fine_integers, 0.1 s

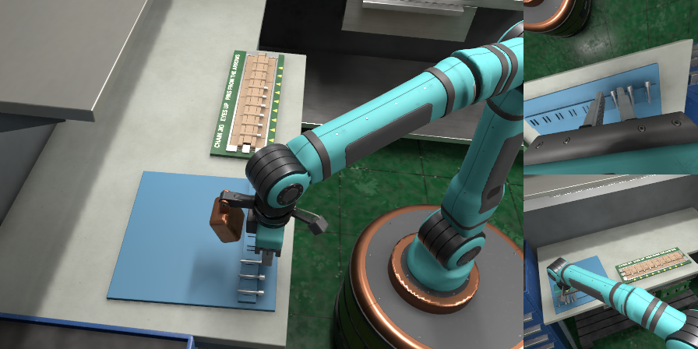R 598 241 51, 1 0 -100, 18 98 0, 23. Camera 684 813 896, -7 -68 -73, -100 6 5
59808,24081,5123,2775,31226,-64,2335

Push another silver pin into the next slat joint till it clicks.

59897,24480,4886,2742,31256,25,2335
